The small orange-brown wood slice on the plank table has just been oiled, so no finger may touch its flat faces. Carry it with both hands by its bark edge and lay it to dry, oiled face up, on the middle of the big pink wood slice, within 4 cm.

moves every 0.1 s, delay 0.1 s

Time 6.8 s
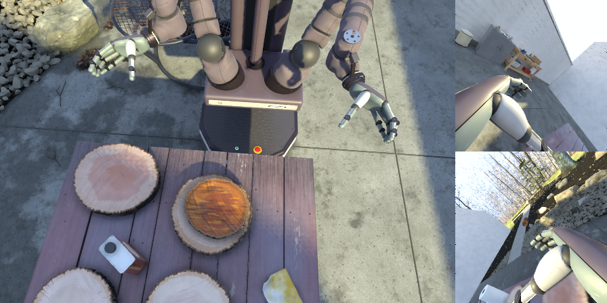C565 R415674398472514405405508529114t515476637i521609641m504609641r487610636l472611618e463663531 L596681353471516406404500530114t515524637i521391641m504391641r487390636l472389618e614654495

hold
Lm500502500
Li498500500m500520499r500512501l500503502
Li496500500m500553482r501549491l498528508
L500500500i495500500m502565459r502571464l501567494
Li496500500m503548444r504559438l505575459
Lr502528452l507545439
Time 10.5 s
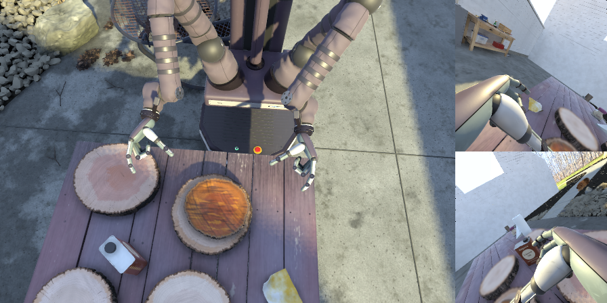C565 R438730348544535417413493451082t515475637i515609641m506535580r491532570l477532563e450650473 L548732338436538433429506571082t515525637i515391641m507465580r491468570l478469563e601650447

R516537469506476505500 L469534489505514495500
R516534471506476505500 L471532490505514495500
R515531473506476505500 L473530490505514495500
R514529476506476505500 L475528491505514495500
R513527479506476505500 L477525491505514495500
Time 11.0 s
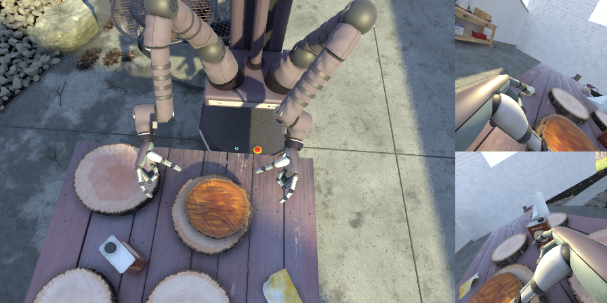C565 R445745337566546440435494424082t515475637i515609641m506535580r491532570l477532563e450655449 L535746334428547449445505583082t515525637i515391641m507465580r491468570l478469563e595654432

R513524481506476505500 L480524492505514495500
R513521484505477505500 L483521492505514495500
R512518487505479505500e495520471 L485518493504513496500
R510514491504481504500 L488514495504511496500
R508510494504485504500 L491510496503509497500
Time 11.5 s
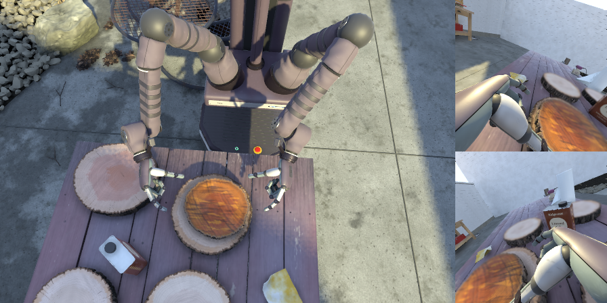C565 R451755331577554467462497407082t515475637i515609641m506535580r491532570l477532563e446664435 L527756331423555467462502592082t515525637i515391641m507465580r491468570l478469563e593659423

R505506497503489503500 L494506498502506498500
R503503499
hold
hold
hold
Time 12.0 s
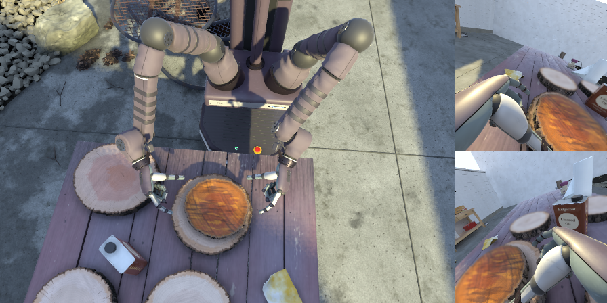C565 R453758330579558478474500403082t515475637i515609641m506535580r491532570l477532563e446667430 L525758331422557474468501595082t515525637i515391641m507465580r491468570l478469563e593660421

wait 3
R501498501
L501499502
hold
hold
R501499501
hold
hold
R502504501 L501504501500501499500
R505512502500500502500 L501512502501501498500
R509522502501500504500 L499522501501500496500
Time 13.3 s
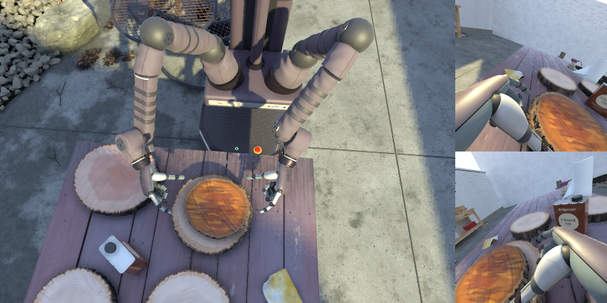C565 R453758330579558478474499403082t515475637i515609641m506535580r491532570l477532563e446667430 L525758331422557474468501595082t515525637i515391641m507465580r491468570l478469563e594660421

R513528501501500505500 L496529501501500495500
R517528499501500505500 L490529499501500495500
R519524498 L486524498501500496500
R521516497 L483516496
R520510497 L482509496
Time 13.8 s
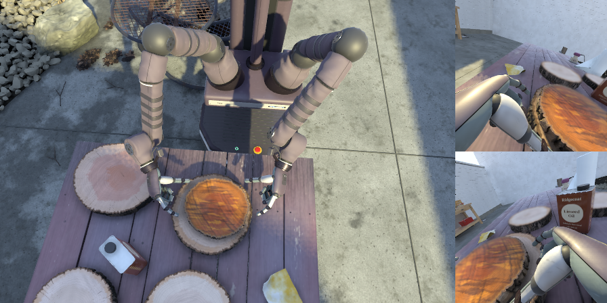C565 R458768330576562479474499403082t515475637i515609641m506535580r491532570l477532563e447670426 L523769331426562475469501595082t515525637i515391641m507465580r491468570l478469563e589664415

R519504496500500501500 L483504497
R516501497 L485501497
R512500498 L489500498
R508499499 L493499499
R505499500
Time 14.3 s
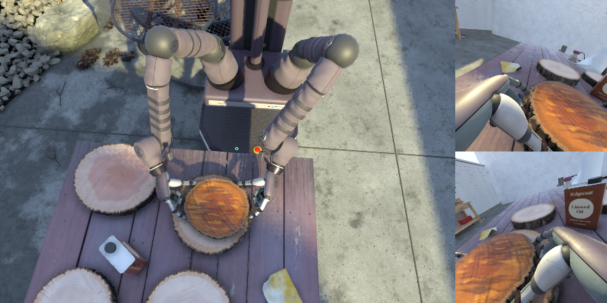C565 R464771329575563479474499404083t515474637i515610640m506535580r491532570l477532563e450670424 L517771329426563475469501595082t515525637i515391641m507465580r491468570l478469563e583666412

hold
Rt500502501
Ri501498501
R502499501t500503501i501495501 L499499501t500496501
R506499500t500507502i500490502m500500497r500501498l500500498 L495499500t500496502
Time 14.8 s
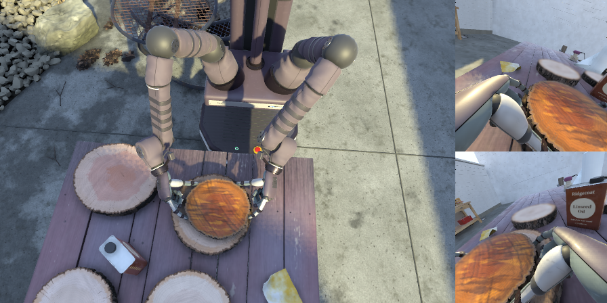C565 R465771329575563479474499404083t515476637i515611640m506535580r491532570l477532563e450670424 L516771329427563475469501595082t515525637i514390640m507465580r491468570l478469563e582666412

R511499500m500500496r500500496l500500497 L490499500t500493502
R515499500t501509503i501488501m500500496r500500496 L487499500t501494502i501507501m500500499r500500499
R516500499t502507503i502487502m500500496r500500496l500501497 L485499500t503493503i502512503m500500497r500499497l500499498
R515499499t503506502r500501497l500501497 Lm500500496r500500496l500500497
Rm500501497 L488498501i503514504m500500496r500500496l500500497
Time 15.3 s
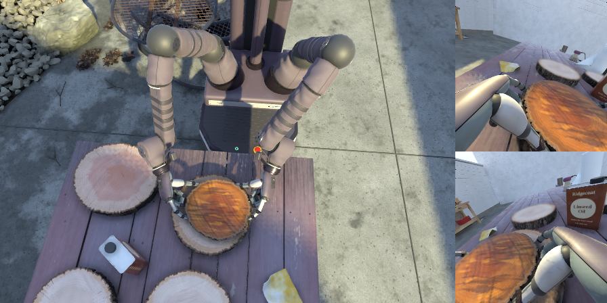C565 R466771329574563478472499404080t512478638i512611639m506535574r491533565l477533559e451669425 L514771328427563474468501595083t511523637i512385638m507465578r491467568l478468562e581666411

R514496500t503508503i503486503r500501499 L489495502t505491504i503514504m500500496r500499497l500499497
R513492500 L490491502
R513486500 L490485502
R512481500 L491480502
R512478500 L491478502
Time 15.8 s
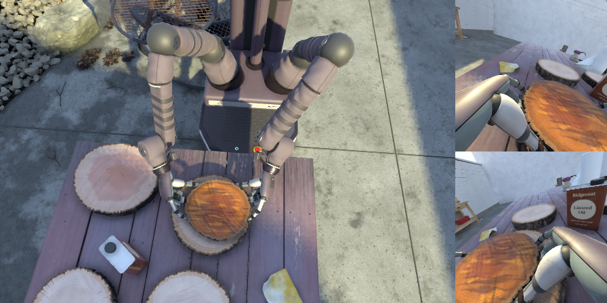C565 R467769328574564478472500404080t509479638i509613638m506536572r491534564l477533557e451668426 L513769328427564475468501595082t507521638i510384638m507465573r491466564l478467558e580665412

R512480500 L491480502
R512486500 L491485502t509493503m500499499r500500499l500500499
Rt508506503 Lt508493503i505515504
hold
hold
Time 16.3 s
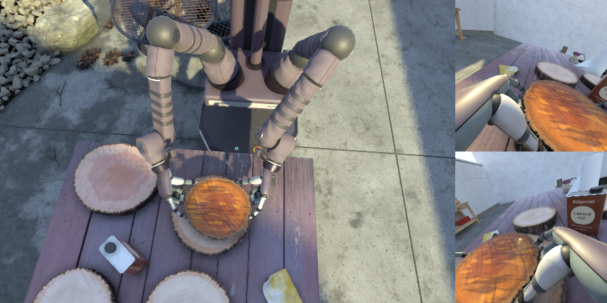C565 R467764328574564478472500404081t509479638i509613638m506536572r491534564l477533557e451665429 L513764328427564474467501595082t507521638i510384638m507464572r491466564l478467557e580662416

R510497501 L491496502
R506496504 L487495505
R501495508 L481494509
R492494514 L473492515
R485493519499498499500 L465491519
R476492523499499499500 L456490523499503501500
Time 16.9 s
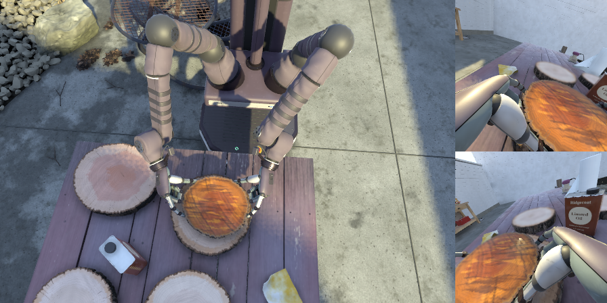C565 R465763330574564478472500404081t509479638i509613638m506536572r491534564l477533557e450665431 L511764330427564474467501595082t507521638i510384638m507464572r491466564l478467557e579662417

R469491527 L449490525499504501500e469496510
R462491529499500499500 L442490527499505501500e465497511
R457491531499500499500e488497515 L437490527499505501500e462498511
R453492531499501499500 L434490527499505501500e461500510
R452493530499501499500 L432490526500505501500e461502510
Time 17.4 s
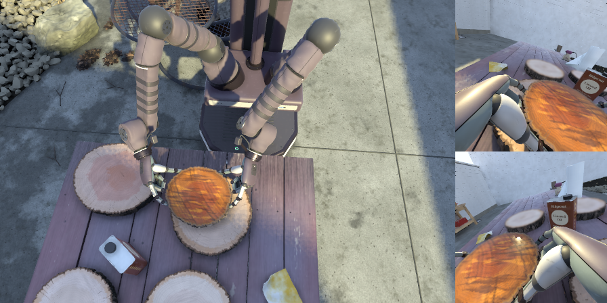C565 R448760340573563476469499405081t509479638i509613638m506536572r491534564l477533557e445663438 L494761339426563476470501595082t507521638i510383637m507464572r491466564l478467557e568660421

R451494529500501499500 L431492525500506501500e460505510
R450494528500501499500 L430492524499506501500e459507510
R450495527499502500500 L430493523499506501500
R449496526499502500500t506507503 L429494522499506501500
R448498525499502499500 L429495521499506501500
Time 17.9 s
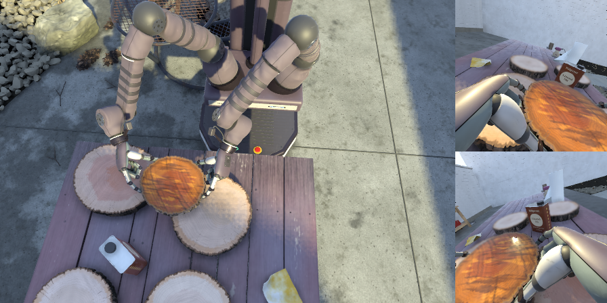C565 R424758352572563472464500407081t509479638i509614637m506536572r491534564l477533557e439664443 L470759347425564480475501597082t506521638i509384637m507464572r491466564l478467557e553661425

R448499524499502499500 L429496520499507501500
R447501523499502499500 L428497519500507501500
R447502521500502499500 L428499518500507501500
R447504519500502499500 L427501517499506501500
R447506517500502499500 L427503515499506502500
